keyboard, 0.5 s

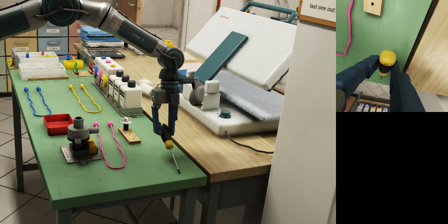R 48 554 1315, 6 99 -15, 93 0 37, 32. Base. Camera 640, 3 35 94, 100 -8 0

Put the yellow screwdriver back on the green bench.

> a5 f54 w15 i6 j3 x31
